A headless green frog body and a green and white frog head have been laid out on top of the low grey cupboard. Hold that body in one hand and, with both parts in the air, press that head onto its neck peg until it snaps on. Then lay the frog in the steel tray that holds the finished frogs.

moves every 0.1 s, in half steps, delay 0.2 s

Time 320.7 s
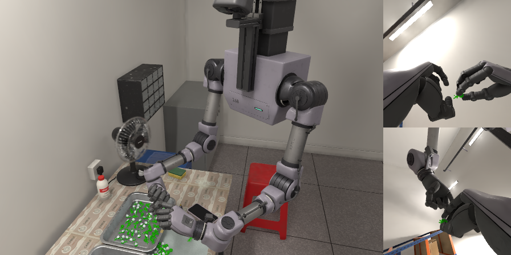C527 R461680444466503406565429474008t515534625i521558626m505555625r488542558l472539552e513669551 L466678436409532528535593506014t515474608i523433610m505456574r489460566l473462559e583670464

hold
hold
R497510504505498502500 L501500497
R496524511511496504500 L505502496499500498500
R494538516518494505500 L506504493497500499500
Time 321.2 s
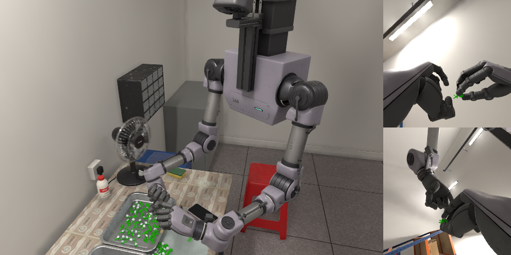C527 R461680444466503406566429474008t515534625i521558626m505555625r488542558l472539552e513669551 L466677435409532527535593506014t515474608i523433610m505456574r489460566l473462559e583670464

R492548521524492504500 L506506490497500499500
R487556528529492504500 L507506488496500497500
R483560535529492506500 L509506487496498497500
R480562538531494505500 L511506486496498497500
R478560542533494504500t500509498 L509506487496500497500
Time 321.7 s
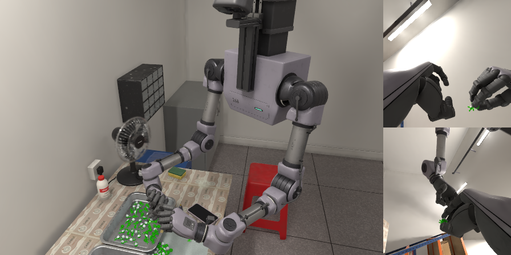C527 R459691449471519406570437466008t515534625i521558626m505555625r488542558l472539552e510669553 L467679433410534527537593504014t515474608i523433610m505456574r489460566l473462559e584669462

R477558544533494504500 L509504487496500497500
R472558549533496504500 L509504487496500497500
R472554553533498504500 L511506486496500497500
R471552556533498504500 L511506486496498497500
R469548557533500504500 L509506487496498497500
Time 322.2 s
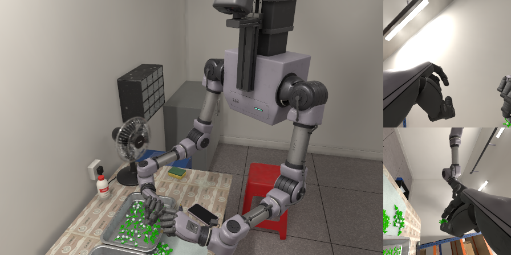C527 R453709461475545414575452453007t514534625i521557626m505555625r488542558l472539552e505668558 L470680429411537525539592501014t515474608i523433610m505456574r489460566l473462559e587669460

R466546558533500504500t502509497 L509506487496500497500
R465542561533502504500 L509504487496500497500
R462540564533502504500 L509504487496500497500
R470532558530502503500 L510504489
R474524548526504503500 L507504488497500499500
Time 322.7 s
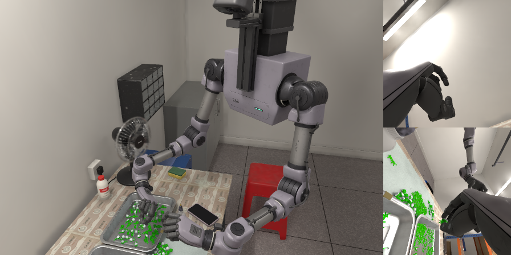C527 R444723478473568432576472442007t514534625i521557626m505555625r488542558l472539552e501667563 L473682425412541523541591498014t515474608i523433610m505456574r489460566l473462559e589669457

R480516534517504503500 L505502491
R486512527512502501500 L505502496499498498500
R492506515 L502502499
R497502504503500501500
hold
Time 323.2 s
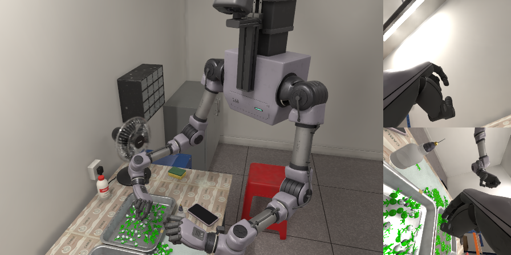C527 R437730490470579447575486436007t514534625i521557626m505555625r488542558l472539552e498666566 L475683423412542522543590497014t515474608i523433610m505456574r489460566l473462559e591668455

hold
hold
hold
R501512493500502500500t503509498
R503526483500506500500
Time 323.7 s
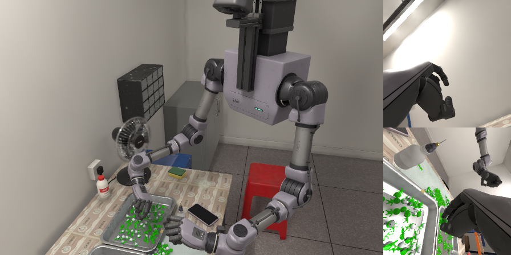C527 R437730491469580448575487436007t514534625i521557626m505555625r488542558l472539552e498666565 L475683423412542521543590497014t515474608i523433610m505456574r489460566l473462559e591668455

R505538473500510500500
R506548466500512500500
R505550464500512500500
R505544469500510500500
R504536476500508500500
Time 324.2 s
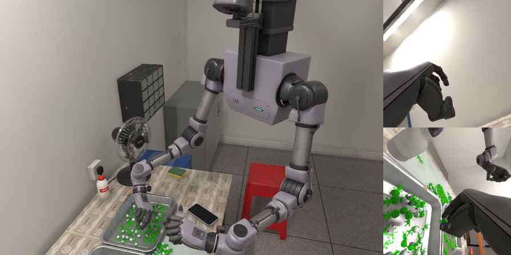C527 R438739485466580451570487430008t515534625i521557626m505555625r488542558l472539552e498666559 L475683423412542521543590497014t515474608i523433610m505456574r489460566l473462559e591668455

R503526483500506500500
R501526493
R501526497
R500524500
R500520500
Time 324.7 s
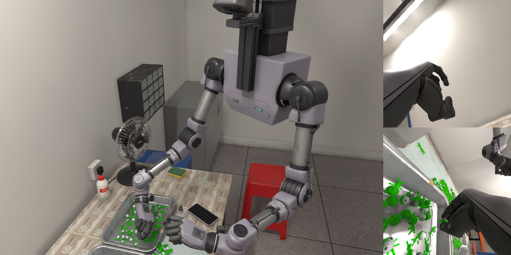C527 R439748480463580452566486426008t515534625i521557626m505555625r488542558l472539552e495664551 L475683423412542521543590497014t515474608i523433610m505456574r489460566l473462559e591668455

R500516500
R500512500
R500510500
R498506501
R498504501
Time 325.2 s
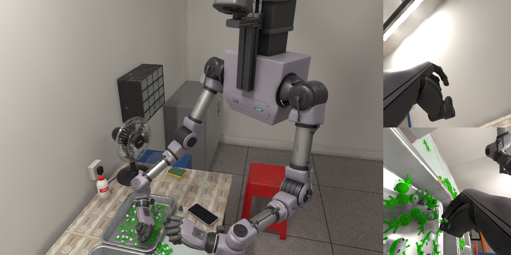C527 R439753480463580452566487426008t515534625i521557626m505555625r488542558l472539552e490661547 L475683423412542521543590497014t515474608i523433610m505456574r489460566l473462559e591668455

R500504500t501509497
hold
hold
hold
hold
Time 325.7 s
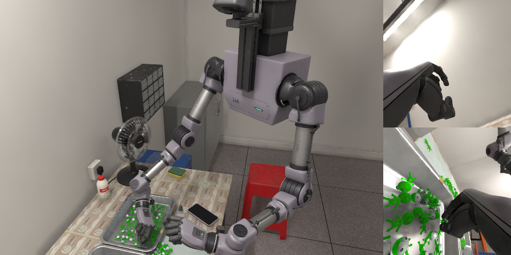C527 R438754480463580452566487426007t515533625i521557626m505555625r488542558l472539552e488659545 L475683423412542521543590497014t515474608i523433610m505456574r489460566l473462559e591668455

hold
Rt500505499i500497499m500499500
Rt500500501i500499500m500499500
Rt500499500i500501500m500501500
hold
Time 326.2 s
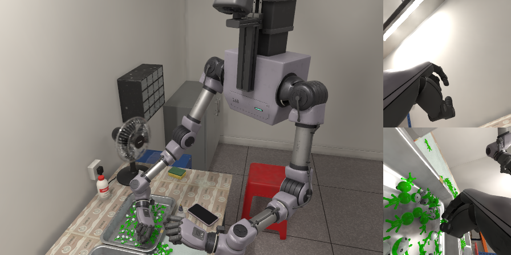C527 R439754480463580452566487426008t515533625i521557626m505555625r488542558l472539552e488659545 L475683423412542521543590497014t515474608i523433610m505456574r489460566l473462559e591668455

R500500500t500500499i500502500m500502500
Rt500499500m500502500
Rt500495500i500505500m500506500
Ri501507499m500508500r500499504l500499503
Rt500497499i501505499r500499505l500499504
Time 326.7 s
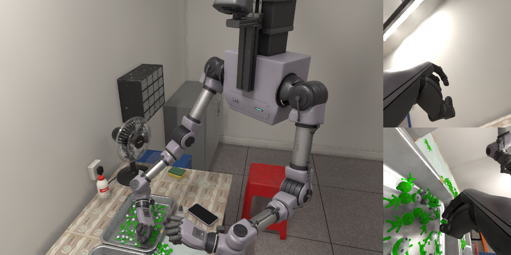C527 R439754480463580452566487426012t515531625i522560626m505557625r488542558l472539552e488659545 L475683423412542521543590497014t515474608i523433610m505456574r489460566l473462559e591668455

Rt500501500r500499506l500499505
Rr500499504l500499504
Rt500501500r500499503
hold
Rl500500501
hold
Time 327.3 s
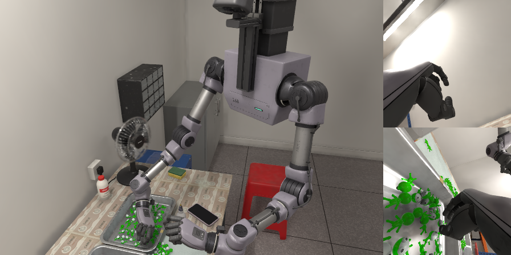C527 R439754480463580452566487426021t515529625i522565625m505564625r489540566l473538559e488659545 L475683423412542521543590497014t515474608i523433610m505456574r489460566l473462559e591668455

hold
R500496500
R500490500
R503484501
R503478501
R504468503
R502458504
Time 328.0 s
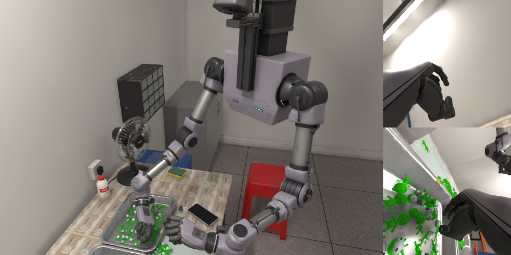C527 R439751480463580452566487426021t515529624i522565625m505564625r489540566l473538559e491661548 L475683423412542522543590497014t515474608i523433610m505456574r489460566l473462559e591668455

R502450504
R502446504
R504444503
R504446503
R501452502
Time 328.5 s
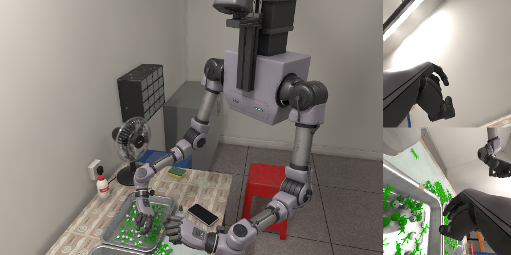C527 R439739481463580453566487426021t515529624i522565625m505564625r489540566l473538559e501667556 L475683423412542522543590497014t515474608i523433610m505456574r489460566l473462559e591668455

R501464502
R501480502
hold
hold
hold
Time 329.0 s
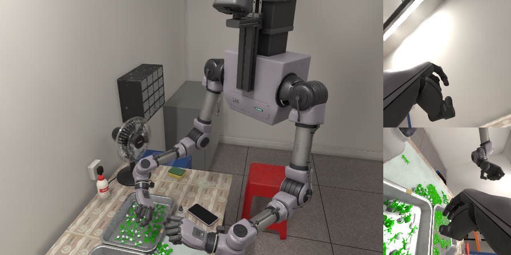C527 R440729482463580452566487426021t515529624i522565625m505564625r489540566l473538559e505669560 L475683423412542522543590497014t515474608i523433610m505456574r489460566l473462559e591668455

hold
hold
hold
hold
hold
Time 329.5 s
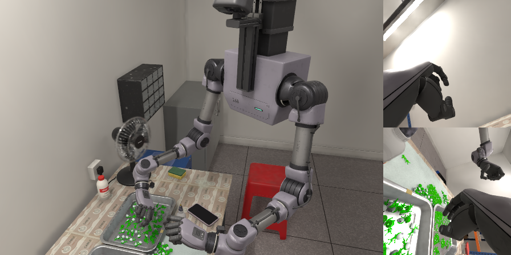C527 R440729482463580452566487426021t515529624i522565625m505564625r489540566l473538559e505669560 L475683423412542521543590497014t515474608i523433610m505456574r489460566l473462559e591668455

hold
hold
hold
hold
hold
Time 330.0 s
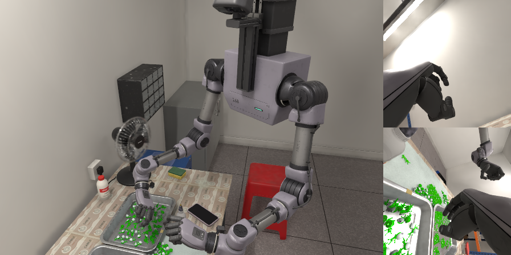C527 R440729482463580452566487426021t515529624i522565625m505564625r489540566l473538559e505669560 L475683423412542521543590497014t515474608i523433610m505456574r489460566l473462559e591668455

done
